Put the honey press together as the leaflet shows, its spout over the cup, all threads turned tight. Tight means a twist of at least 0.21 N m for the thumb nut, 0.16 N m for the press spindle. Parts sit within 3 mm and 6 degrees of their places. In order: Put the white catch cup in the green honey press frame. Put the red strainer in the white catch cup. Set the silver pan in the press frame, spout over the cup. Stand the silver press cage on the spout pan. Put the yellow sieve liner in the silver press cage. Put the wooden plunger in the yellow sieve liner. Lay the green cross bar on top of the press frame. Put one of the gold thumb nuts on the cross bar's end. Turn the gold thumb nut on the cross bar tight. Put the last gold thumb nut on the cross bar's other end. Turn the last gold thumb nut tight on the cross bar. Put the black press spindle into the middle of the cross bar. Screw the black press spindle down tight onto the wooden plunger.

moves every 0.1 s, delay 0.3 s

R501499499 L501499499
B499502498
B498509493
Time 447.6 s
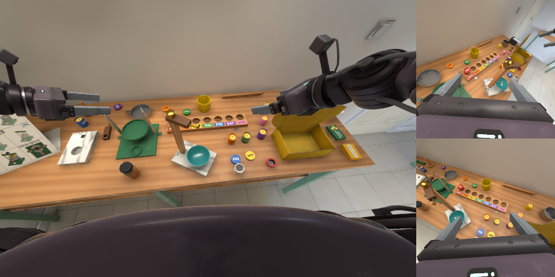C557 R543572330463572558582496557110e629535247 L420573329567553551570478432110e370564223

R500500498 B496518487
B494527481
B492535475
B491542469
B490548465
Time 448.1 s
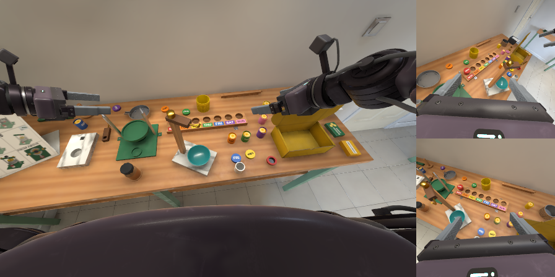C557 R543572330462572558582497557110e627535247 L419573329567554551570478432110e368564222

B489553462
B489557459
B489559457
B488560456
L499500499 B488559456
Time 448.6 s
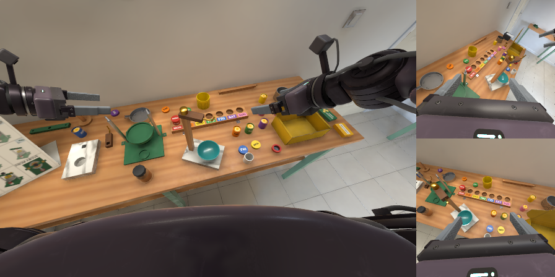C557 R543572330463572558582497557110e628535248 L420573329567553551570478432110e370564223

B489557457
B489554460
B489550463
B491545467
B492538472
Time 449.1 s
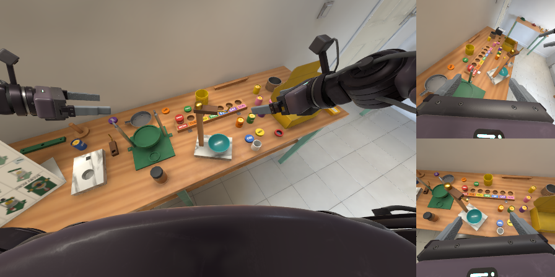C557 R543572330463572558582496557110e629535248 L420573329567553551570478432110e370564224

B493531478
B495523484
B497514490
B499505496
hold
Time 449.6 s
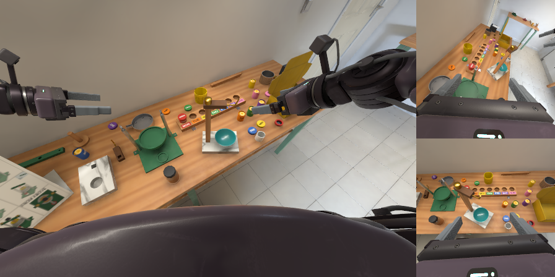C557 R544571330463572558582496557110e630535248 L420573329567553551569478432110e371564224

hold
hold
hold
hold
hold
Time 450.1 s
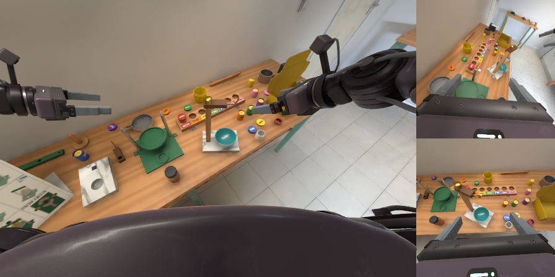C557 R543572330463572558582497557110e628535247 L420573329567553551570478432110e369564223

hold
hold
hold
hold
R501499499500501501500
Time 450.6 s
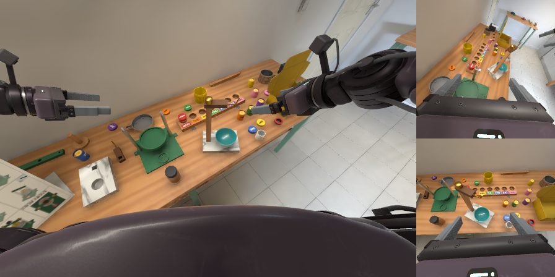C557 R543572330463572558582496557110e629535247 L420573329567553551570478432110e370564223

R501498499500502503500
R501498499499503504500
R501498500498503505500
R501497500498504507500
R500496500498505508500e502509498
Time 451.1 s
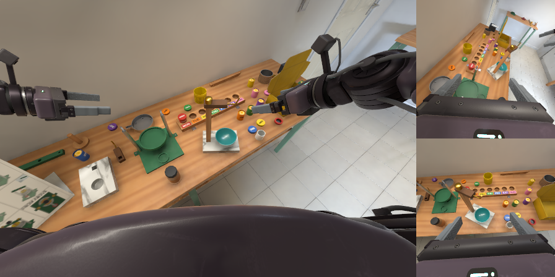C557 R544571330462571559584500554110e629537247 L420573329567553551570478432110e370564223

R499496500498505509500e501510498
R498496500498505510500e501513499
R496496500497505511500
R493494500496504513500
R491495500495504514500
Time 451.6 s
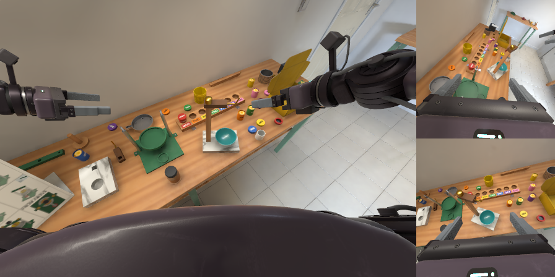C557 R543570331456568559587516546110e630544247 L420573329567553551570478432110e370564223

R488494500495504514500e499517507
R485493498494503514500e498519510
R481492497494502515500e495520516
R477492497493501515500e494520519
R473491495493499514500e492518523
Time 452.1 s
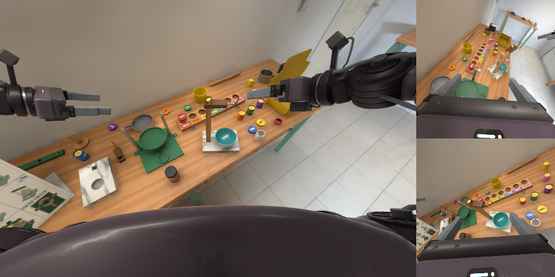C557 R536567332444560557583542537110e629555251 L420573329567553551570478432110e370564223

R470489493492498514500e491517525
R467489491491497513500e489514528
R463489488491495511500e486511533
R460488484491494510500e484507534
R459489481491493508500e482502535
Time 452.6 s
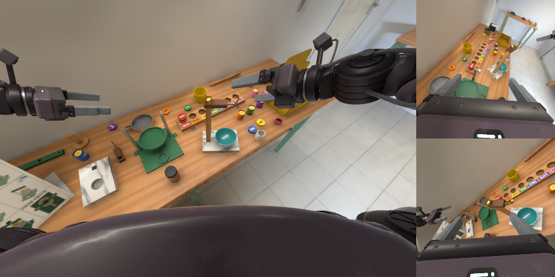C557 R521561329428551547567568529110e625564263 L420573329567553551570478432110e370564223

R459490477491492505500e481496536
R459493474491492503500e479491536
R460495472491492500500e478487536
R463498470492492497500e474481536
R466503468492492495500e475476531
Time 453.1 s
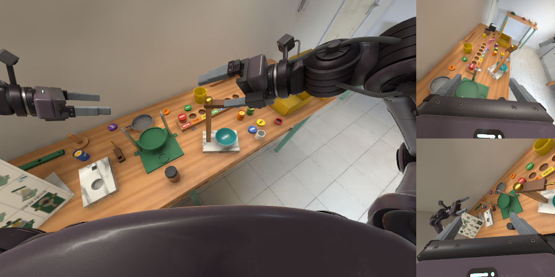C557 R498557318417548527555580524110e615564283 L420573329567553551570478432110e370564223

R469508468493493493500e474471528
R474512469495495490500e473467524
R479516471496496488500e472464521
R484520474497498487500e472463516
R490523478498500485500e472460512
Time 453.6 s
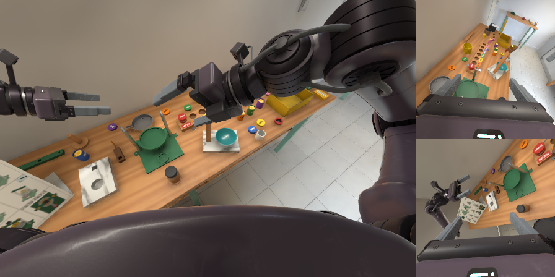C557 R479560302421561509561576520110e600549299 L420573329567553551570478432110e370564223

R495526483500502484500e472457507
R500527489501504484500e471458502
R505527495503506484500e473460499
R510526501504507484500e474460494
R514524505505508485500e475463491
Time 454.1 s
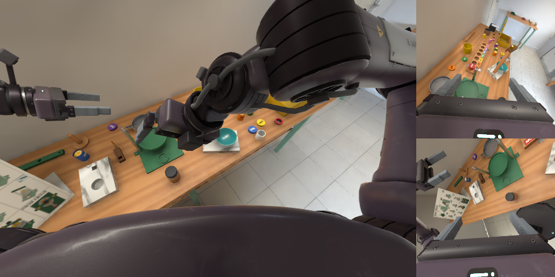C557 R473573291442581508581556517110e584526305 L420573329567553551570478432110e371564223

R517521510506509486500e476466488
R520519513507510487500e476468486
R521515516508510488500e478470484
R522511518508510489500e478474483
R522508519508511490500e479477484
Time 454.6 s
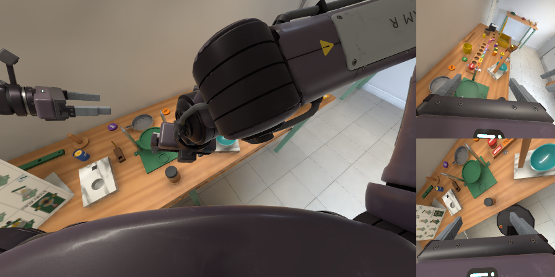C557 R481587296470592525595530507110e571506299 L420573329567553551570478432110e371564223

R522505519509510491500e480479484
R521502518508509492500e483482484
R520499517508509493500e485485485
R519498515507508495500e487488486
R516497513506506496500e489490488
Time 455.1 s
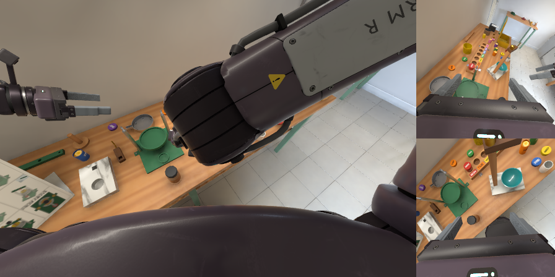C557 R492591307493590543599512491110e561493290 L420573329567553551570478432110e371564223

R514497510505505496500e490492491
R511497508504504497500e492495493
R507498505503503499500e494497495
R504498502
R503499500501501500500
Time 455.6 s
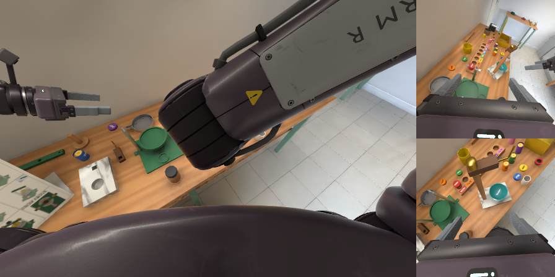C557 R500590315506585552598505480110e556488284 L420573329567553551570478432110e371564223

hold
hold
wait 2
R501499498
R502499497
hold
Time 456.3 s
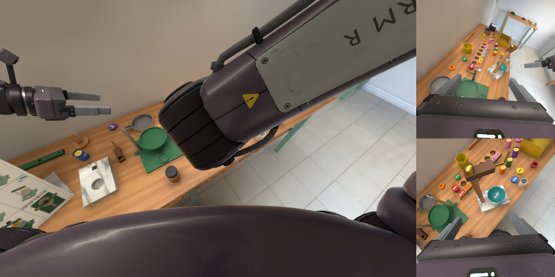C557 R501590315507584554597506478110e555487283 L420573329567553551570478432110e371564223

hold
R502500499500500500460
R507503501500500500460
R514509504500500500460
R526517508499500499460
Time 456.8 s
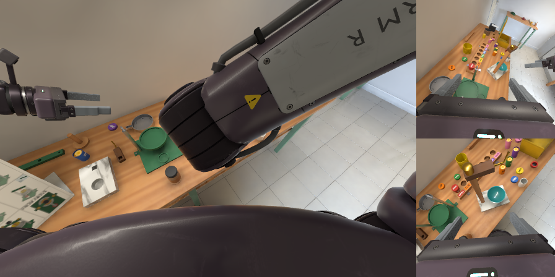C557 R501590315507584554597506478110e556487283 L420573329567553551570478432110e371564223

R536523512499500499470
R540526514e525512511
R542527514e527513510
R541527513499499500500e534522514
R541528513e545536518
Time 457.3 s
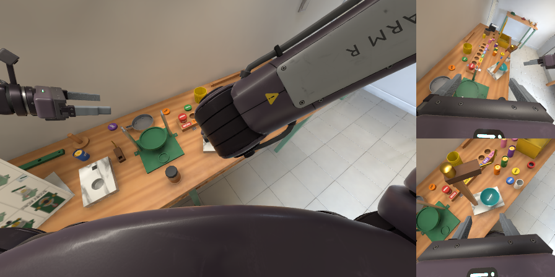C557 R516600321508585553598504478062e565492288 L420573329567553551570478432110e371564223

R542528514499500499500e554547516
R542528515e557553508
R542528515e558555496
R542528513500500499500e555555485
R541527514e550553475
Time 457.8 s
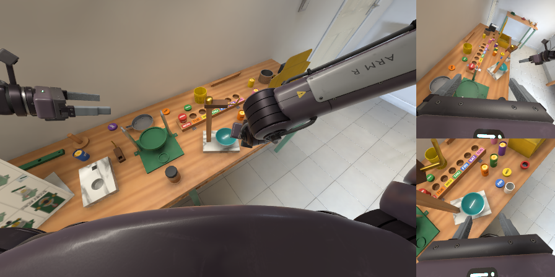C557 R538616329508586551598503479062e592513294 L420573329567553551570478432110e371564223

R540527516500500499500e543549469
R538527520499500499500e530539473
R535528525e519529480
R527526531e507517494
R520523533500499499500e497510506
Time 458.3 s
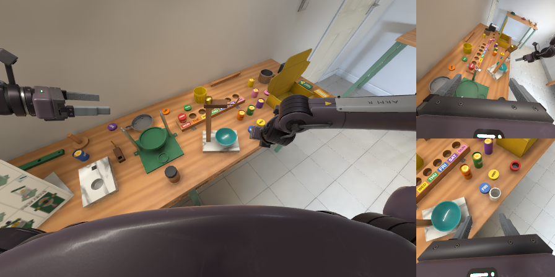C557 R560632339510586550598501478062e617539282 L420573329567553551570478432110e370564223

R511516527
R504509518500500500500
R501502508
hold
R500499499
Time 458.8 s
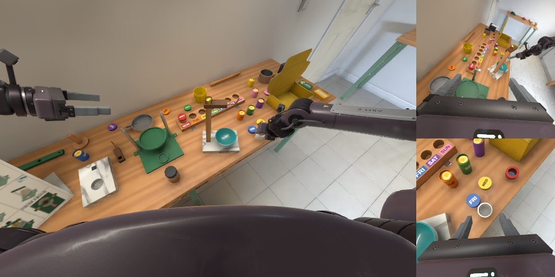C557 R570643354511587549598499479062e617545282 L420573329567553551570478432110e370564222

hold
hold
hold
R500499499
R500499499
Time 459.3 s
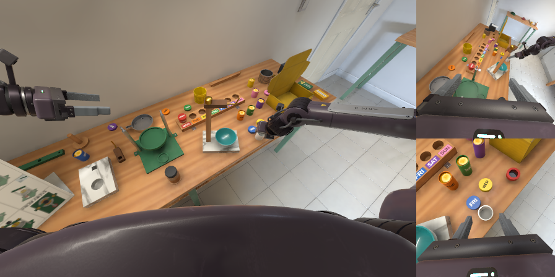C557 R569643355511587549598500479062e616545283 L420573329567553551570478432110e370564223

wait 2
R501504501
R501509503
R502515504
R502519506
R502520507
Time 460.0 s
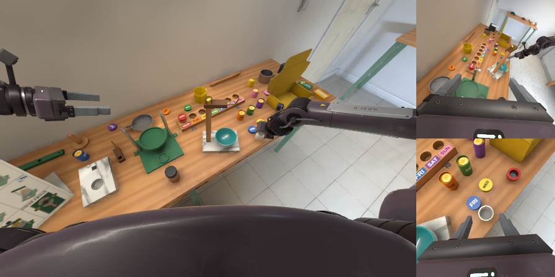C557 R569645355511587549598500479062e616546284 L420573329567553551570478432110e370564223

R502519506
R502516504e496511505
R502511503e498511502
R501505501
hold
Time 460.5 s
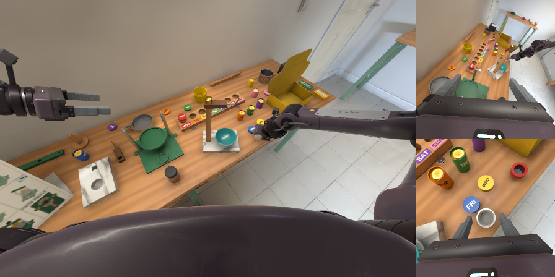C557 R570655359511587549598500479062e613551287 L420573329567553551570478432110e370564222

hold
R501499500500500500495
hold
hold
hold
R500499498500500501495
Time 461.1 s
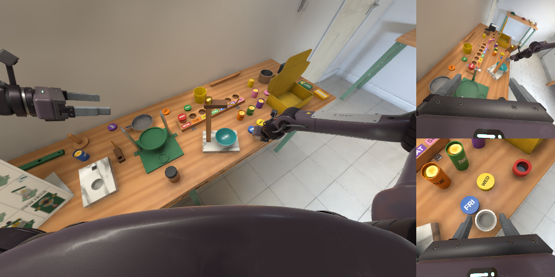C557 R571657360511587549598500479062e613553288 L420573329567553551570478432110e370564223

hold
R501499499500500500495
hold
R500500500500500500495
R500500499
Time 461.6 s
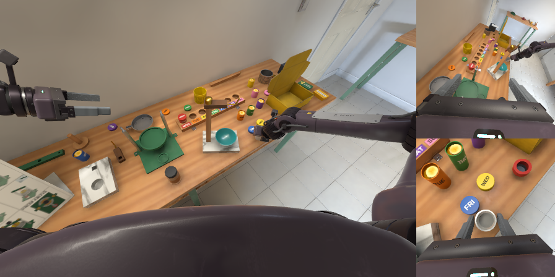C557 R570657360510587549598500479047e613553287 L420573329567553551570478432110e370564223

R500500499500500500495
hold
R501500499
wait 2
R501492499
R500483497
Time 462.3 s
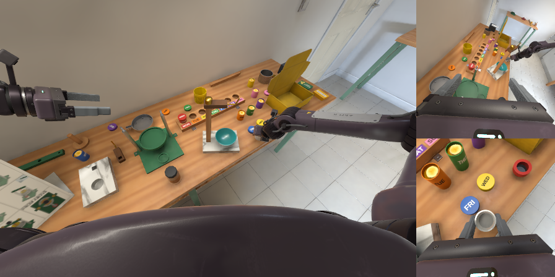C557 R570657360511587549598500479043e613553287 L420573329567553551570478432110e370564223

R497472488500498500500
R495465477500495500500
R493463468500494500500
R492465463500493500500
R489467461500491500500
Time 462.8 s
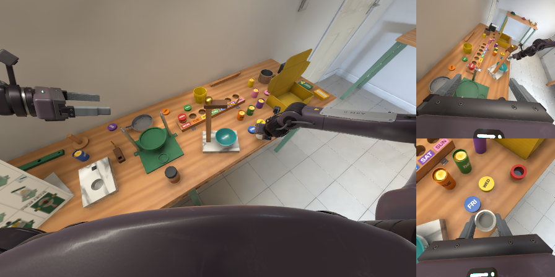C557 R569646355509587549598500482043e617549281 L420573329567553551570478432110e370564222

R484469462500491500500
R475473465500490500500
R466479470500489500500e497491507
R456487478499488500500
R450496486499488500500
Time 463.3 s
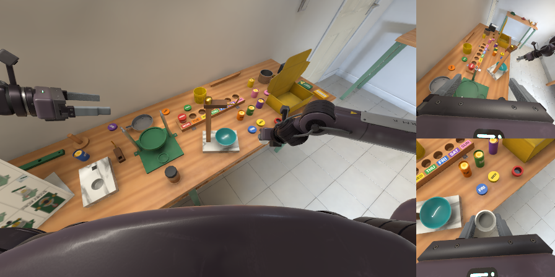C557 R561629335500586550600500499043e624546268 L420573329567553551570478432110e370564223

R448504492500489500500
R448507497500490500500
R447508498500490500500e457497547
R448508498500490501500e457498540
R448508497500490501500
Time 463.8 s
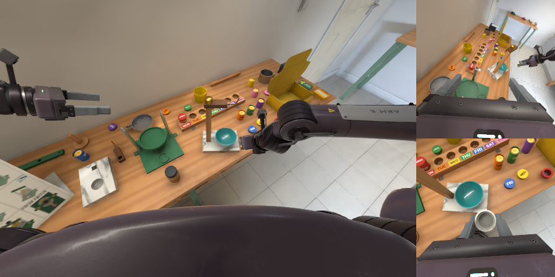C557 R534627328491587549598499520043e611542289 L420573329567553551570478432110e370564223

R448508497500490501500
R449508498500490500500
R450508498500490500500
R449507498500490501500e458507516
R449507498500490501500e457505514
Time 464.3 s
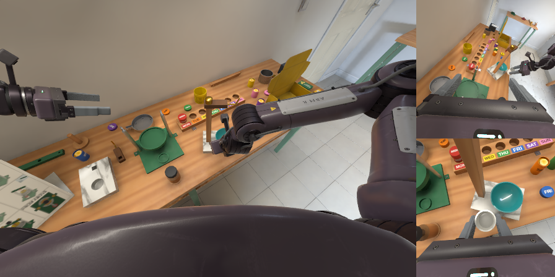C557 R505632327481587546592500538043e586544307 L420573329567553551570478432110e371564223

R449508498501490500500
R449508497501490500500
R449507498500490501500
R449507498500490501500
R450507498500490501500
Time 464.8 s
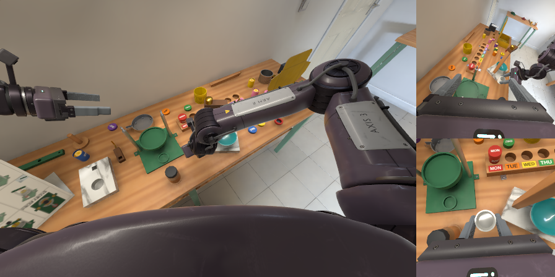C557 R476637327473587542583499555043e562548314 L420573329567553551570478432110e371564223

R451509498500491501500
R455514498500491500500
R462519497500491500500
R478518498501494501500
R494516499501497501500
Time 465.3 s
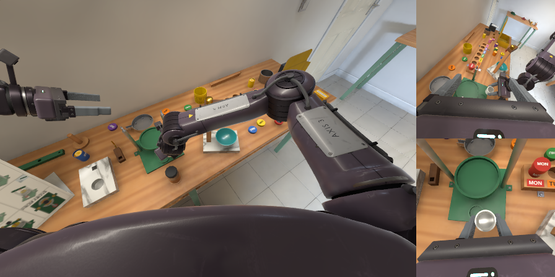C557 R448644326466587535572500570043e540554312 L420573329567553551570478432110e371564223

R502509500
hold
hold
hold
hold
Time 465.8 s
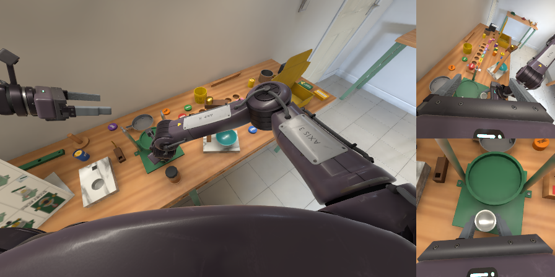C557 R442650325463587534567500574043e535558311 L421573329567553551570478432110e371564223

hold
hold
hold
R502499499
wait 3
R501501499
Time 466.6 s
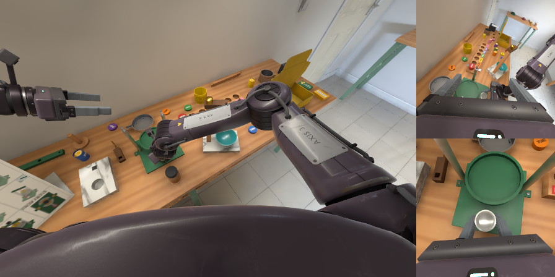C557 R442650326463587534568500574043e536558311 L421573329567553551570478432110e371564223

R501504499
R501506499
R501507499
R502507499
R502505499
R501502499
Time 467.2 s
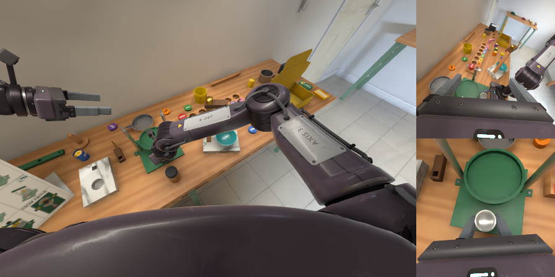C557 R442653326463587534568500574043e535560310 L421573329567553551570478432110e371564223

hold
hold
R501500499500500500510
hold
hold
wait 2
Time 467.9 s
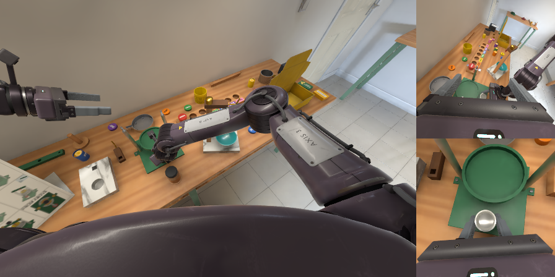C557 R442655326463587534567500574043e535560310 L420573329567553551570478432110e371564223

hold
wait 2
R504492497e502493502
R507483494500500500513e504488503
R512473489500501500500
R517466484500502500500
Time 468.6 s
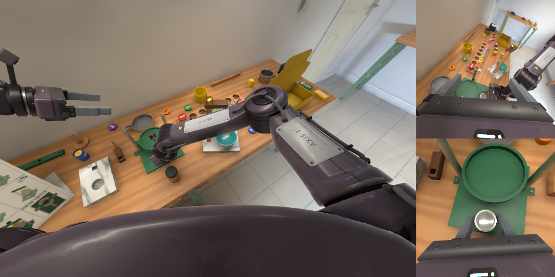C557 R442655325463587534568500574053e535559310 L421573329567553551570478432110e371564223

R523463480500504500500
R529464478500506500500
R538471481500507500500
R546480487500508500500
R551491495500509500500
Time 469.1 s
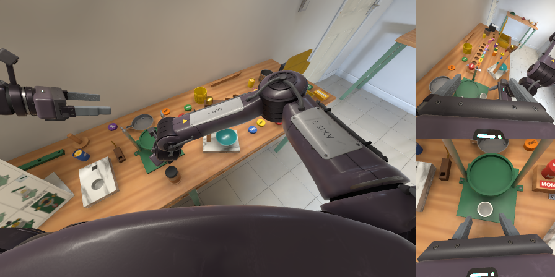C557 R451638318465587535571500571066e544550313 L421573329567553551570478432110e371564223

R553500500500509500500e536494501
R554504502500509499500
R554503503500508499500
R554503503500508500500
R554504502500508500500
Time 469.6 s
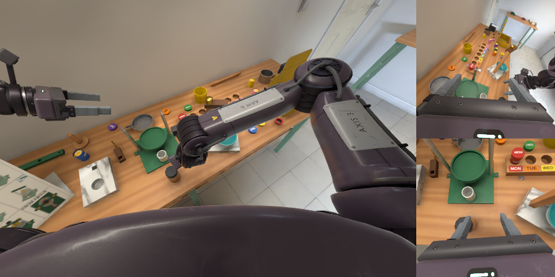C557 R477631314470586540581500559066e564546314 L420573329567553551570478432110e371564223

R554504502500508500500
R553504503500509500500e548497477
R553503505500509499500
R553503508500508499500
R552504511500508500500
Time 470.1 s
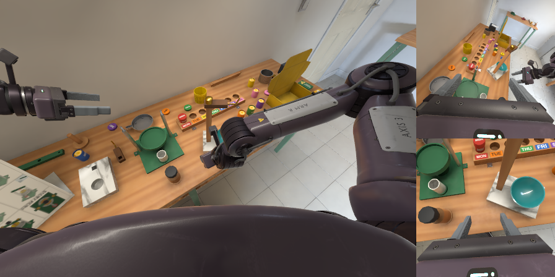C557 R506634316477586545589500545066e592545305 L420573329567553551570478432110e371564223

R552503515500509500500
R550503519500509500500
R548503523500509500500
R546503528500509500500e518499470
R544503531500509500500
